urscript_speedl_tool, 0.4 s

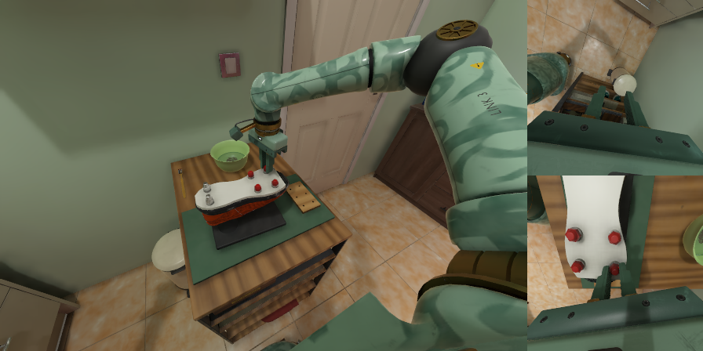R 9 342 412, 0 100 0, -63 0 78, 16. L -547 290 91, -11 99 9, -59 -14 79, 34. Base. Head -26 43. Camera 552, 0 68 73, 100 0 0

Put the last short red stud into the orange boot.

speedl(in_tool([-0.002, -0.002, 0.005, -0.01, 0.01, 0.01]), a=5) # right
rq_move(184) # right
speedl(in_tool([0.000, 0.000, 0.000, 0.00, 0.00, 0.00]), a=5) # left
rq_move(177) # left
set_base([0.000, 0.000, 0.000])
set_head([0.00, 0.00])
